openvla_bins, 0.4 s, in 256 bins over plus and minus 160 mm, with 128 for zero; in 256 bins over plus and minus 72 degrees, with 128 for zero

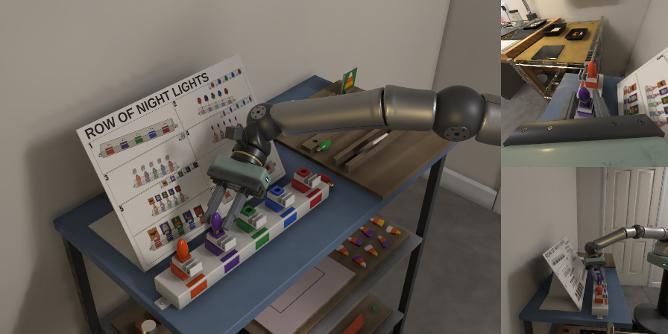R -61 100 1089, -41 85 -33, -88 -27 40, 31. Base. Camera 1703, 0 -80 -61

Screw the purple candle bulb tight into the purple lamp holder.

131 115 125 129 128 128 71 128 128 128
